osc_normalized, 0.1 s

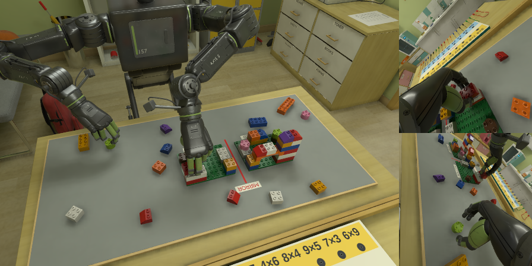R 404 -235 61, -1 0 -100, 69 72 -1, 48, tips 15 15 124, 24 78 125, 6 78 125, -10 40 66, -22 39 60. L 622 -4 87, 2 0 -100, -100 2 -2, 25, tips 17 -28 124, 23 -69 125, 6 -68 125, -10 -43 56, -22 -41 51. Base. Camera 1051 -123 673, -66 22 -71, 31 95 1

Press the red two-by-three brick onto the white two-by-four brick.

[0.000, 0.000, 0.000, 0.000, 0.000, 0.000, 0.00, 0.000, 0.000, 0.000, 0.000, 0.000, 0.000, 0.000, 0.000, 0.000, 0.000, 0.000, 0.000, 0.000, 0.000, 0.000, 0.000, 0.000, 0.000, 0.000, 0.000, 0.000, 0.78, 0.000, 0.000, 0.000, 0.000, 0.000, 0.000, 0.000, 0.000, 0.000, 0.000, 0.000, 0.000, 0.000, 0.000, 0.000, 0.000, 0.000, 0.000]
